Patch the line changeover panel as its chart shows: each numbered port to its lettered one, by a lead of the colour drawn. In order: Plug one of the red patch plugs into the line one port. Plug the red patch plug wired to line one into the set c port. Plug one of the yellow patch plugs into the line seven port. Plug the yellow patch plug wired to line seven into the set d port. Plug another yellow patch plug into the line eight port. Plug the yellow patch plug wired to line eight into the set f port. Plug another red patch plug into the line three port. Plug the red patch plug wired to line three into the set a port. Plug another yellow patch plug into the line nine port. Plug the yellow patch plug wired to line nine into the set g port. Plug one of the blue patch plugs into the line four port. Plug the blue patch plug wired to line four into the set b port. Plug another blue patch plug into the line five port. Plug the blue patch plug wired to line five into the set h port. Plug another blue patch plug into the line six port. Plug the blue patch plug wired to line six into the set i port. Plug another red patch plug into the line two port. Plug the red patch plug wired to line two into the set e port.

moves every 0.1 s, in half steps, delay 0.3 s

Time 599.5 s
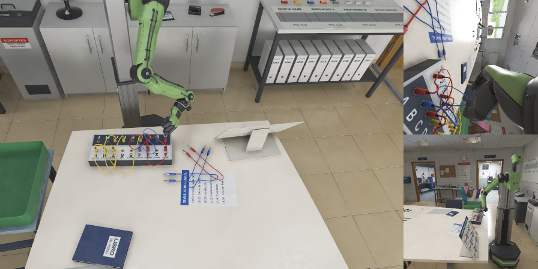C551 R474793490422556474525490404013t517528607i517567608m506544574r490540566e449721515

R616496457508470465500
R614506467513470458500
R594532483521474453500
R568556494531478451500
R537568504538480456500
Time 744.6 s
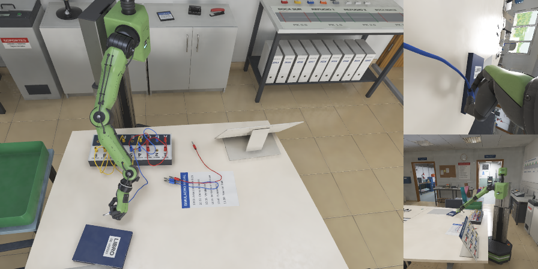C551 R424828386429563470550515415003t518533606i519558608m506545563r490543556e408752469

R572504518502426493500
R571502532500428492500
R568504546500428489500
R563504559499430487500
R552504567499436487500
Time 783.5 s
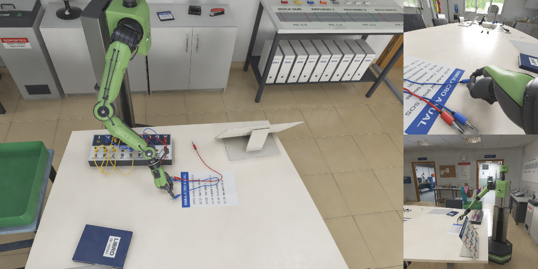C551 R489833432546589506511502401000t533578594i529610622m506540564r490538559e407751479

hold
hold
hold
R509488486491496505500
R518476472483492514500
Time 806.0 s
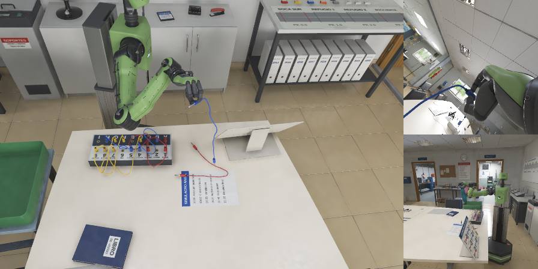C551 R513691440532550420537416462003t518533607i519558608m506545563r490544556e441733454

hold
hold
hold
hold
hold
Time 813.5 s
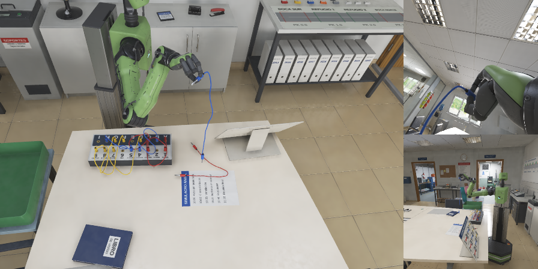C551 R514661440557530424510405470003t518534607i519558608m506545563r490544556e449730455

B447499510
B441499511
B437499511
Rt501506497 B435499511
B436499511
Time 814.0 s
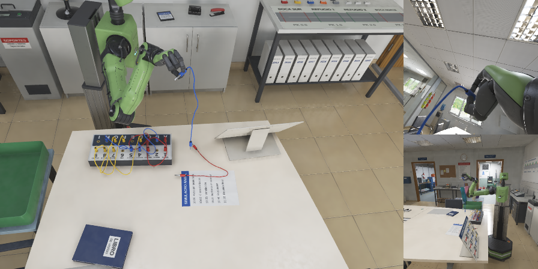C551 R497661445560531426511405470003t518534607i519558608m506545563r490544556e433730459

B439500510
B444500509
B451500509
B460500508
B471500506
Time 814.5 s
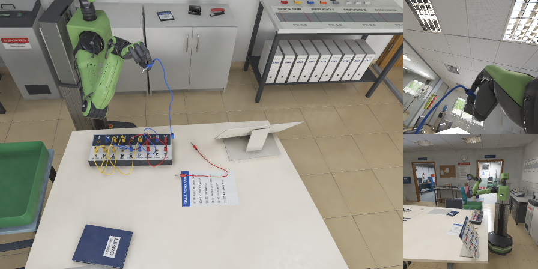C551 R467661452563531428512405470003t518534606i519558608m506545563r490544556e403730463

B483500504
B493500501
hold
hold
hold
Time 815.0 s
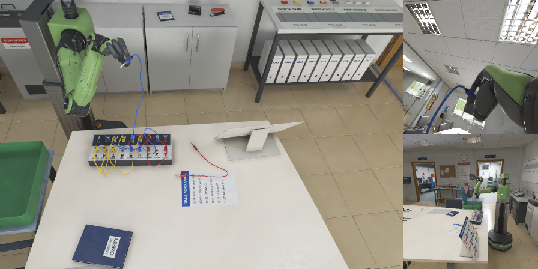C551 R450661455565530430512405470003t518534606i519558608m506545563r490544556e387730465

hold
hold
hold
hold
hold
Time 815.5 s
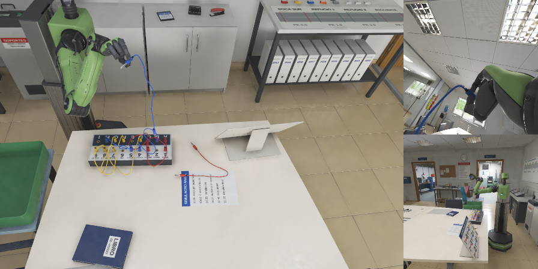C551 R451661455564531430513405470003t518534606i519558608m506545563r490544556e386730465

hold
R506502489494502503500
R513508476490504507500
R518510467486504511500
R522512463481502512500
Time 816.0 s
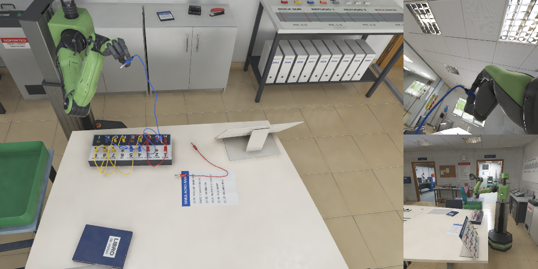C551 R451661455564531430513405470003t518534606i519558608m506545563r490544556e386730465

R528514460477502516500
R531518454474500522500i501495498
R540522449472500526500t501506497i501494497
R544526445469498532500t501508496i501493496e458450496
R553536437469496537500t501509496i501492496
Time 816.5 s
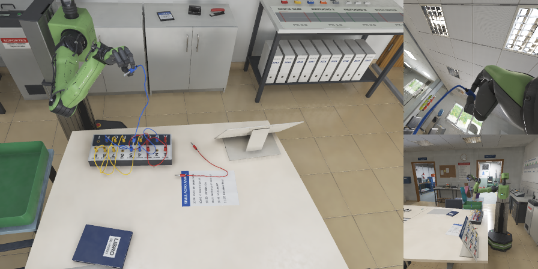C551 R456664445559526423523404485003t518534606i519558608m506545563r490544556e372725460

R553538431467496544500i502491495
R552538424469496551500t502511495i502490494
R555540418470498556500
R559542414471500557500
R559540414474504557500t501511495
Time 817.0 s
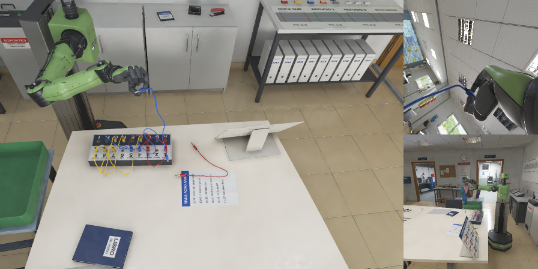C551 R468672428552521417552416512002t518534606i519558608m506545563r490544556e359705459

R553534420476508550500
R543528429477510543500
R536524442479510536500
R530522450481510532500
R525520460482508528500
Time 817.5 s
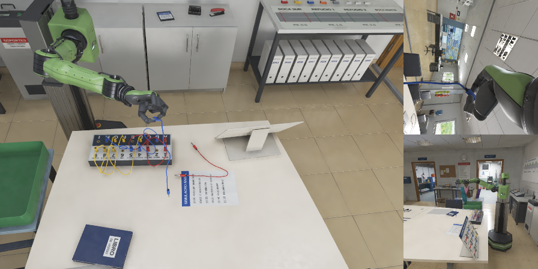C551 R481682405539521411586458528002t519535606i518558608m506545563r490544556e373678469

R522518468485508522500
R519518477487506518500
R516518485488504517500t500507497i502492496m500500499
R512516489490504512500t499504498i501495497
R510512493493502510500
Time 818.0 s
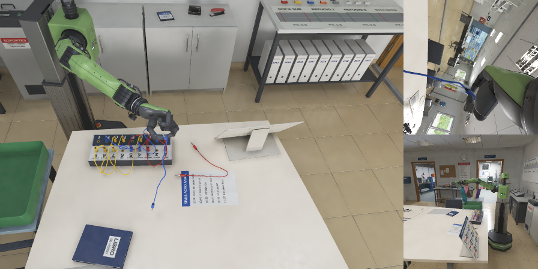C551 R489688392527514405596489525002t519535606i518558608m506545563r490544556e395680477

R506506497
R501500499499500501500
hold
hold
hold
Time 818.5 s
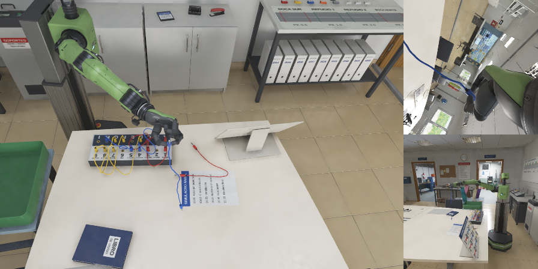C551 R492692389523510403597501523003t518534606i518558607m506545562r490544556e404686479

hold
hold
hold
hold
hold
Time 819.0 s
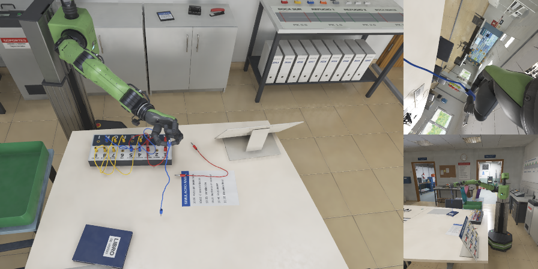C551 R492691389523509403597501523003t518534606i518558607m506545562r490544556e404686479

hold
hold
R496506501506498503500
R491512503513494505500
R484518504520492506500
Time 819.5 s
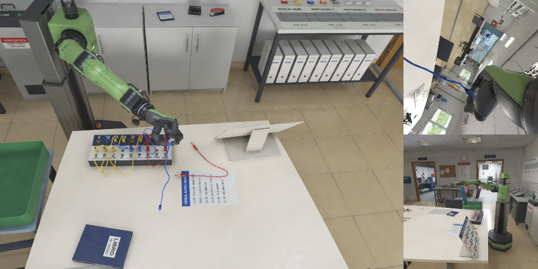C551 R492691389523509403597501523003t518534606i518558607m506545562r490544556e404686479

R479522506525490509500
R474528511529486511500
R470536515534486512500
R460548519538484514500t500506498i501494498
R450558522542482515500t500507497i501493497
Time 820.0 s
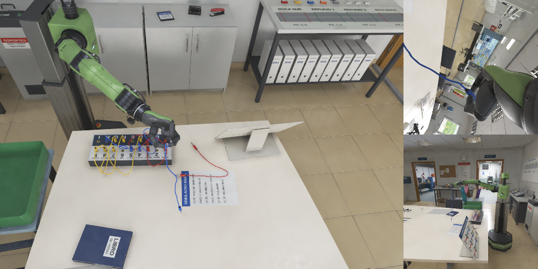C551 R489696390528524407596503529003t518534606i518558607m506545562r490544556e401685478

R441572525545482518500t500508497i501492496
R437580526543482520500t501509496i502491495
R433588528543482520500t501510495i502490494
R430594530542484518500t501511495i502489494
R427598530540486517500
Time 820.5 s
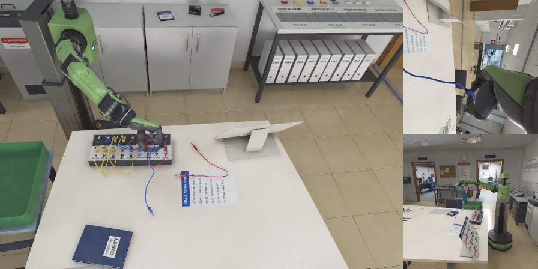C551 R477712396535559427589502545002t518534606i518558608m506545562r490544556e393686473

R426598529538486517500
R424598527535488517500
R424600527533488515500
R424600527529490514500
R424598527528490512500
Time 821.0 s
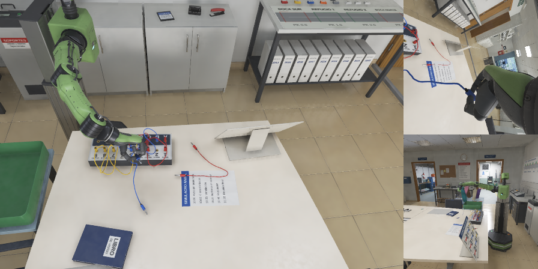C551 R458738405532586460582496558002t518534607i518558608m506545562r490544556e384695466

R423598526525492509500
R421598527522494506500t500509495i502491494
R423600526520494506500t500506497i502494496
R424600527515496505500t500505498i501495497
R423600526513498502500i501494497
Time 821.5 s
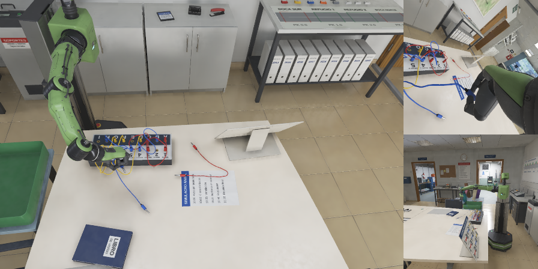C551 R437766413524596488577488563002t518534607i518558608m506545562r490544556e374708461

R423600526508498500500
R424600524501498499500
R426600523497500497500
R431600523493502496500t500505498
R434598523487502495500t500506497i501493496
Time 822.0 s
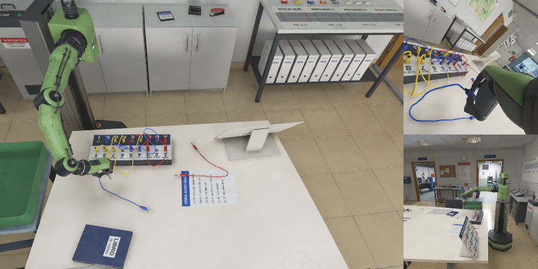C551 R416794421522597503575481564003t518534607i519558608m506545562r490544556e361721459

R440590521482500495500t500505498i501494497
R447582517480500497500t500506497i501493496
R461574512479502498500t500508496i502492495
R474564505477506499500t500509496i502491495
R493544493477510499500t500510495i502490494
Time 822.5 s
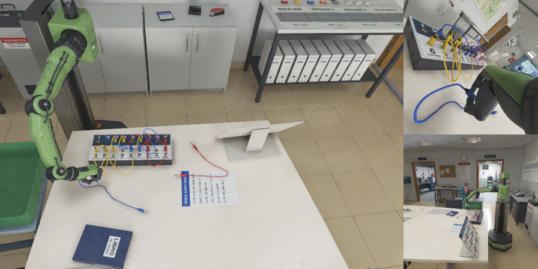C551 R397821426526596494574483565002t518534607i518558608m506545562r490544556e346733461

R510528485480512499500t501511495i502489493
R516520485484512498500
R513518485487510498500t501509496i502490494
R512516486487508498500t500505498i500493496
R510516490489508497500t500504499i500494497
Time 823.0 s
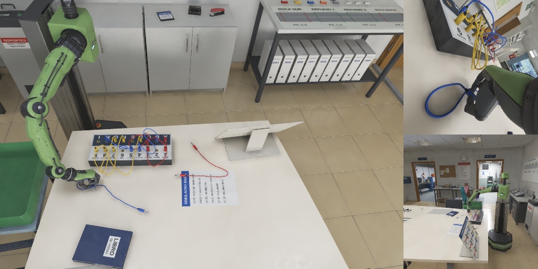C551 R392836425527593473578495562002t518534606i519558608m506545562r490544556e339740464

R506508495t500504498
R503502497497502500500
hold
hold
hold
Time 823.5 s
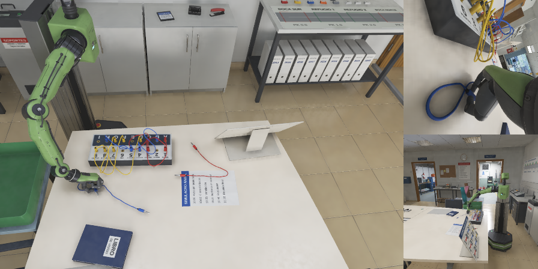C551 R395840422526589463583499556003t518534607i519558608m506545562r490544556e338744465

hold
hold
Rt500503499i500497498
Rt500500501i500499500
Rt500498500i500501500
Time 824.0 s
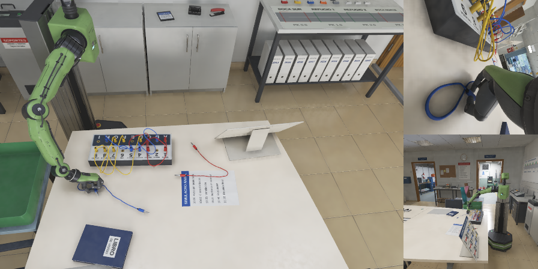C551 R395840422526589462583500556003t518534606i519558608m506545562r490544556e338743465

Rt500497500i500503500
Rt500496499i500504499
Rt500494500i499508500m500499503r500499502
Rt500497500i499506500m500499506r500499505
Rr500499505
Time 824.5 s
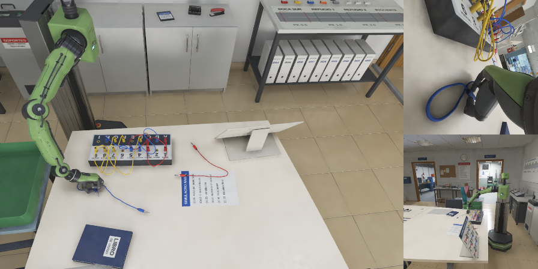C551 R395840422526589462583500556007t518531607i518560608m506545562r490544556e338743465

Rm500500506r500499505
Rm500500506r500499505
Rr500498504
Rm500499503r500499503
hold
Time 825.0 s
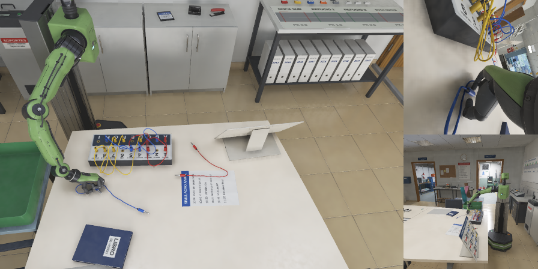C551 R395840422526589462583500556013t518527607i517567608m506544570r490542562e338743465

Rm500500501
R500490500503498500500
R500476500508494500500
R502462496513490502500
R506450492514488503500
R507450490513490502500
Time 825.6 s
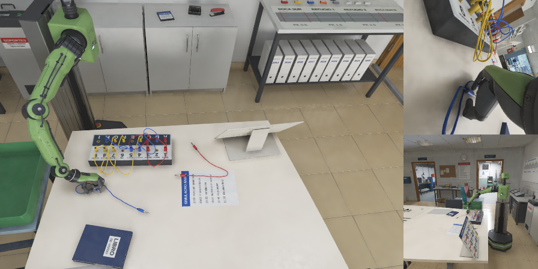C551 R395839422526590464582499557013t518527607i517567608m507544574r490541566e338743465

R507460493511492500500
R504474496
R503488497503498500500
R500496500
hold
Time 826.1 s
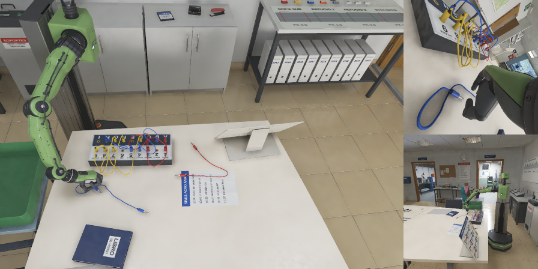C551 R397827420528593477577493564013t518527607i517567608m507544574r490541566e343736462

hold
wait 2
R500490500e500490500
R500474500e500474500
R500458503e501460499
R500450503e501454499
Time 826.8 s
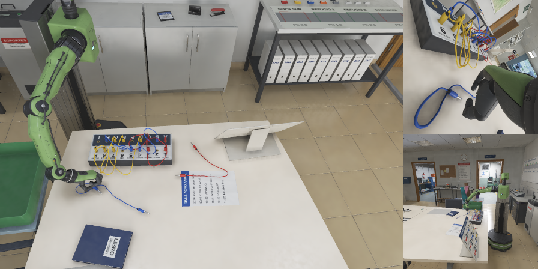C551 R397826420528593478577493564013t518527607i517567608m507544574r490541566e344736462

R500448503e501454499
R500454503e500456500
R499468501e496464501
R499486501e497482500
hold
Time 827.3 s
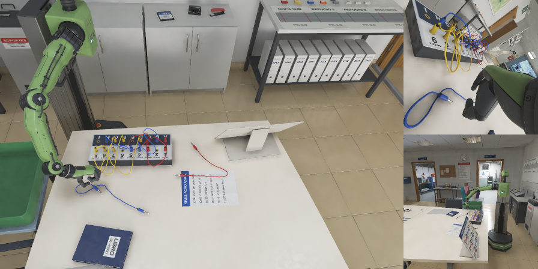C551 R397814420528594478576492564013t518527607i517567608m507544574r490541566e344725462

hold
hold
hold
R503504497503512503500
R504512493505526509500
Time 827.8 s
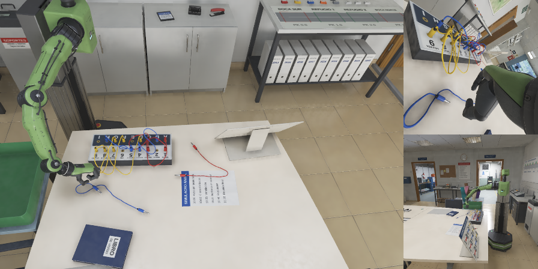C551 R397812420528593478577493564013t518527607i517567608m507544574r490541566e344721462

R507520490509540513500
R507524488512554513500
R509524486514562512500
R510522488512566510500
R512520489511568506500
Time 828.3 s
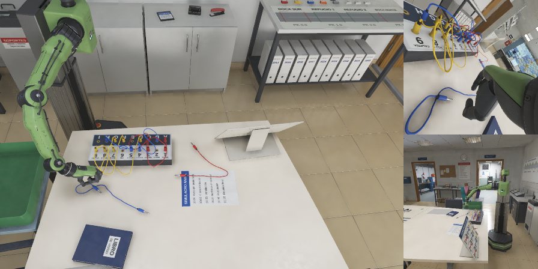C551 R397815418516596478590496544013t518527607i517567608m507544574r490541566e344721462

R513516491511568500500
R514510489510568496500
R517506489506568492500
R517502489505568487500
R517496489505566485500
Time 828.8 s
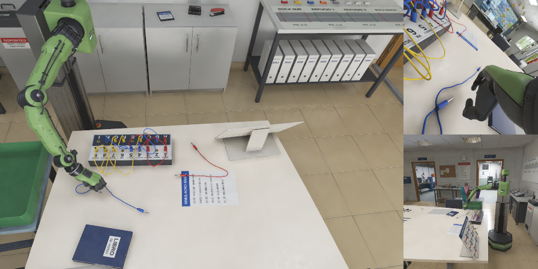C551 R400821415498599487598499482013t518527607i517567608m507544574r490541566e344720462

R519492491503566480500
R517488492502566476500
R513488493501564475500
R509486497501562472500
R500488506501562469500
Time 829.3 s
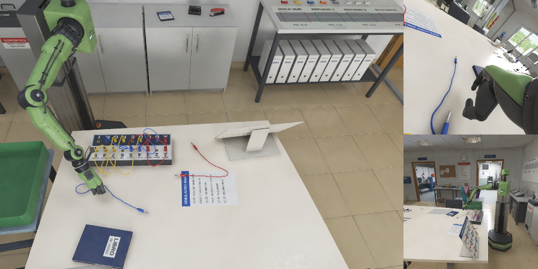C551 R405820413506599491567489426013t518527607i517567608m507544574r490541566e345720462

R490494512501562469500
R475502523502560468500
R459512535504560469500
R440524548505562470500
R427532557505560473500
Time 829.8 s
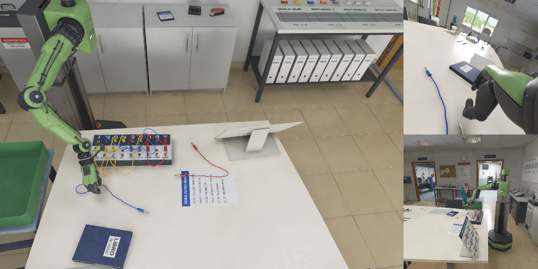C551 R405817414527595483510479403013t518527607i517567608m507544574r490541566e343723463

R425532560505554479500
R432530556505544485500
R446524545505532490500
R462518533503520494500
R481510518501510499500
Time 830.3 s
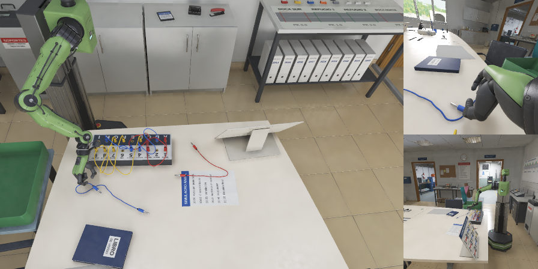C551 R388824427537588469453488412013t518527607i517567608m507544574r490541566e333732468

hold
hold
hold
R509510495504496496500
R517518486509492492500
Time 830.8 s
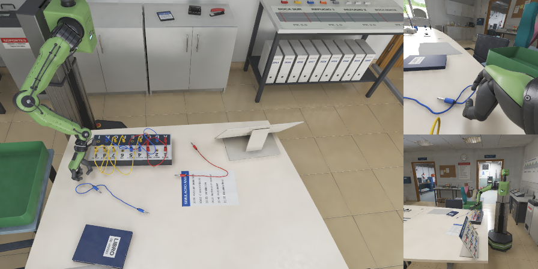C551 R381827433535587465442492419013t518527607i517567608m507544574r490541566e328737472

R526524481507490493500
R530526480506490497500
R529524481503494500500
R523520484
R517516486500498500500
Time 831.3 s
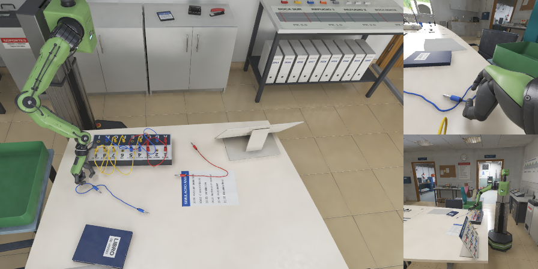C551 R386831430541587472446498416013t518527607i517567608m507544574r490541566e328739473

R516514488500498500500
R513514491500500500500
R513514493500502500500
R511516495501500501500
R507516496503500500500
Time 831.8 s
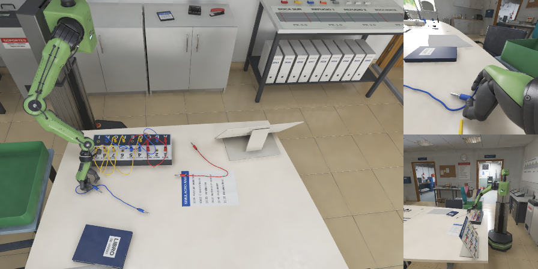C551 R392837426541588475448499414013t518527607i517567608m507544574r490541566e332747477

R503510497
hold
hold
hold
hold
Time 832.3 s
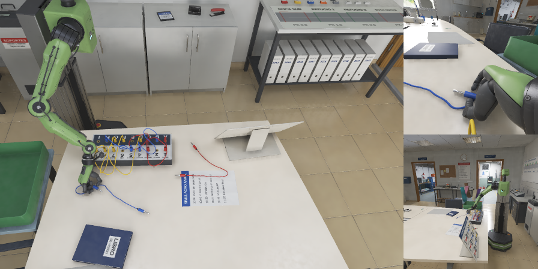C551 R394840425541588476448501415013t518527607i517567608m507544574r490541566e334752479

R499498501
hold
hold
hold
Rt500505500i501495500
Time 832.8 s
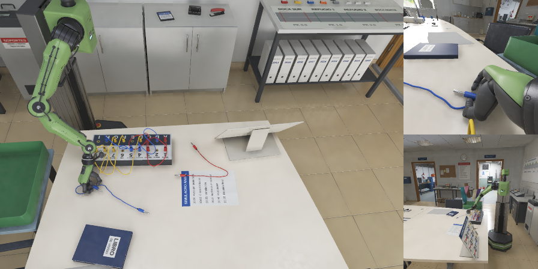C551 R393840425541588476448500415013t518527607i517567608m507544574r490541566e334752479

hold
Ri501495500
Rt500502500i500495500
Ri500495500
Rt500502500i500495500
Rt500499499i500499499
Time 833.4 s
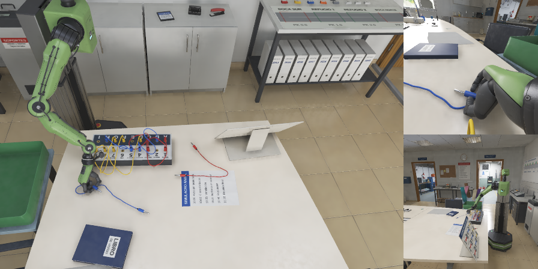C551 R393840425541588476448500415006t518532607i518561608m507544574r490541566e334752479

Rt500503498i501496498m500500499r500500499
Rt500505497i501494497m500500497r500500497
hold
Rm500500497r500500497
Rm500500497r500500497
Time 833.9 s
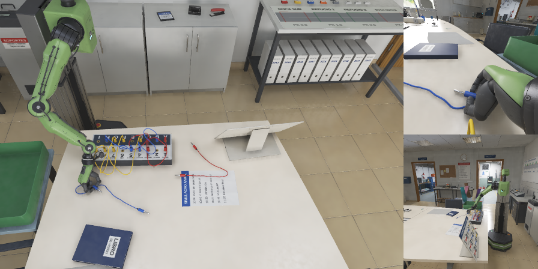C551 R394840425541588476448500415003t517532606i519557608m507544574r490541565e334752479

Rm500500497
R500504500t500504498m500500497r500500497
R500506500
R500506500m500500497r500501497
R500506500
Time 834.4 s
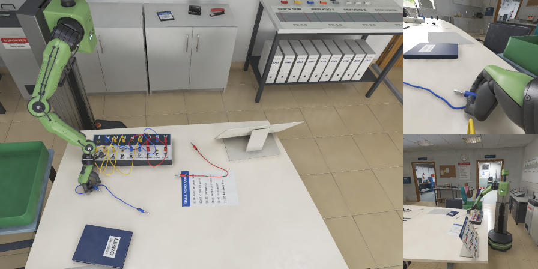C551 R394840425541588476448500415002t518534606i518557608m507544569r490541561e334752479

R500506500500500500500m500500497r500501498
hold
Rt500504499i501494498m500501498r500501499
hold
hold
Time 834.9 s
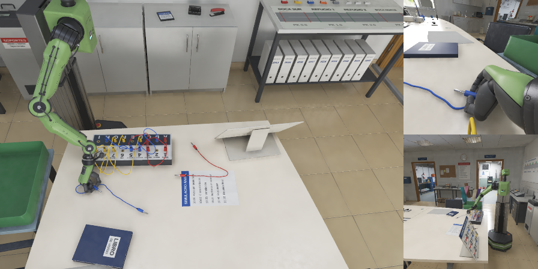C551 R394841425540588476448501415001t518534606i518557607m507544564r490542557e335753480

hold
hold
R500500500
hold
hold
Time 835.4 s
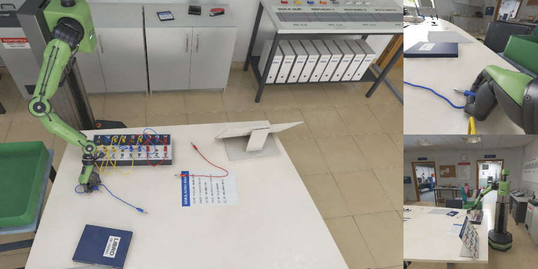C551 R394841425540588476448501415002t518534606i518557608m507545563r490543556e335753480

hold
hold
R500500500
hold
hold
